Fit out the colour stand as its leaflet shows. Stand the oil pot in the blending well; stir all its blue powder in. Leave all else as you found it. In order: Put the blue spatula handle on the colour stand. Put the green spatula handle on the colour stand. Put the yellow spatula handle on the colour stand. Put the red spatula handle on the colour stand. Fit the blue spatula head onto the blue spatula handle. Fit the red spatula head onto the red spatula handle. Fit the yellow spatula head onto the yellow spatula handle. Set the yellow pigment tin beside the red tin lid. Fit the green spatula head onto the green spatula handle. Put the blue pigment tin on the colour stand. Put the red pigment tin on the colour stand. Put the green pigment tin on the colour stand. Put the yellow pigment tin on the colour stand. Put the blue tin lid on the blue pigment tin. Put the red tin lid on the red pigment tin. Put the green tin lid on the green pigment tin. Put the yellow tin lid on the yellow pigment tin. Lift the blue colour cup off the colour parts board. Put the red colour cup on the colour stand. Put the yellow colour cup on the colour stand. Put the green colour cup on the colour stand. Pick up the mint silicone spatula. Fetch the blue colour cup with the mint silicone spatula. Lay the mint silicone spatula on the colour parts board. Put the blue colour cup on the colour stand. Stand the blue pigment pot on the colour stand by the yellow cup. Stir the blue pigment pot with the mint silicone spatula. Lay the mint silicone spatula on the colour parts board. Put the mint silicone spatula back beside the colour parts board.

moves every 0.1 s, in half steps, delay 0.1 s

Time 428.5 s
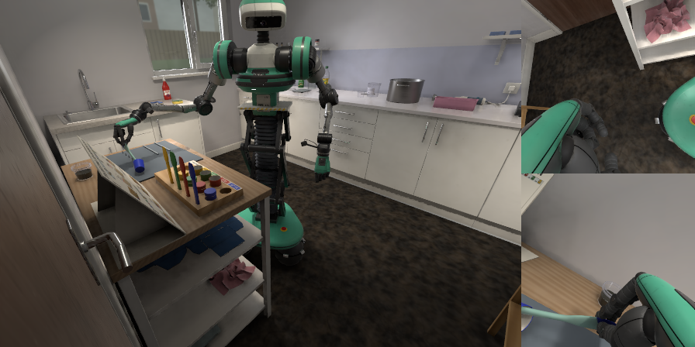C528 R329595520489591461438463431000t515538624i524550626m506551624r490543555l478542551e409571612 L572655528511590541524457587012t517472607i518433608m506457574r490460566l478461559e596565601

R524464476519500521500
R526466474519500521500
R528468472519500521500
R528470472519500519500
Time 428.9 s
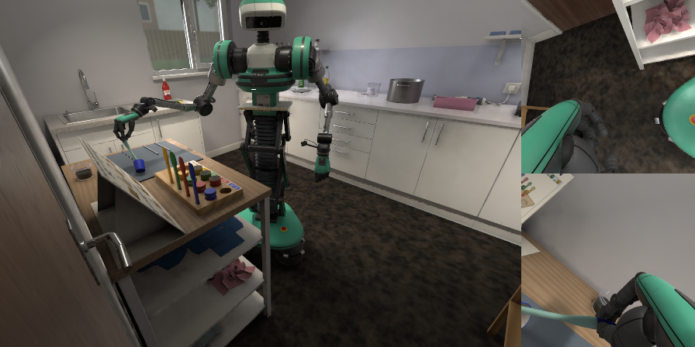C528 R334588516476593474444464426000t515538624i524550626m506551624r490543555l478542551e409572611 L572655528511590541524457587012t517472607i518433608m506457574r490460566l478461559e596565601

R530472474519500519500
R530474472519500521500
R532476470519500521500
R532478470521500521500
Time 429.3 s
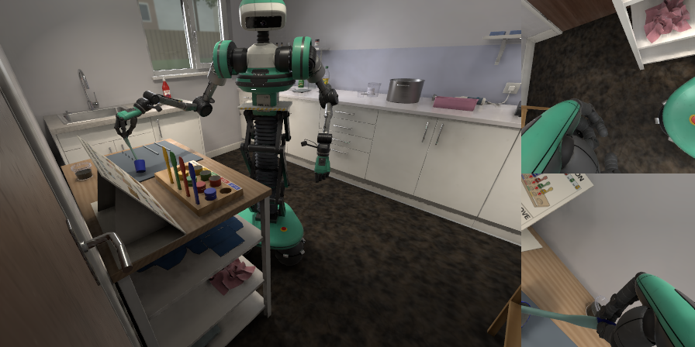C528 R339583511462592486449467421000t515538624i524550626m506551625r490543555l478542551e409572607 L572655528511590541524457587012t517472607i518433608m506457574r490460566l478461559e596565601

R532476470519500521500
R532478470519500521500
R532480470519500519500
R528484474517500517500
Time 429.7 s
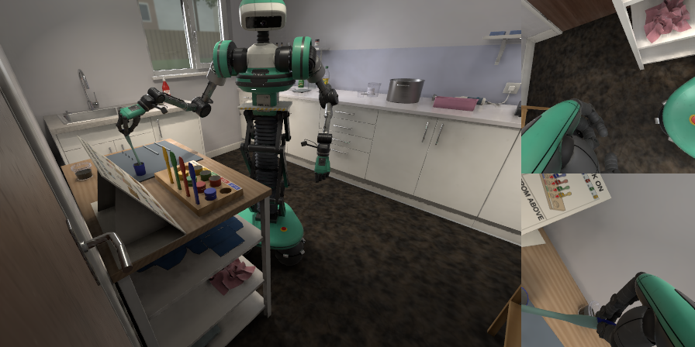C528 R346579505449586498453471417000t515538624i524550626m506551625r490543555l478542551e408571601 L572655528511590541524457587012t517472607i518433608m506457574r490460566l478461559e596565601

R523488478515500515500
R517490485511500511500
R511492489507500508500
R506496494504500504500t501516494
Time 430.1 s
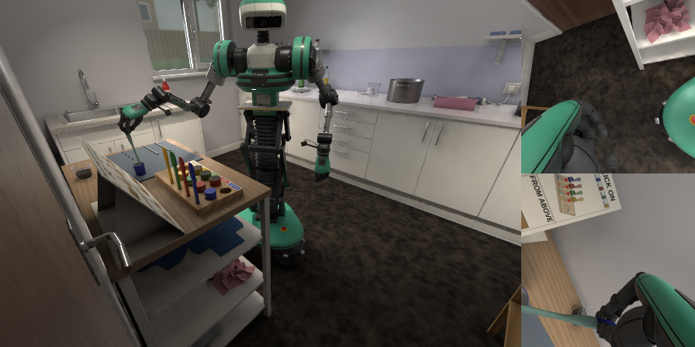C528 R349576502442581505455474414000t515538624i524550626m506551625r490543555l478542551e407571597 L572655528511590541524457587012t517472607i518433608m506457574r490460566l478461559e596565601

hold
hold
hold
hold
R498486502
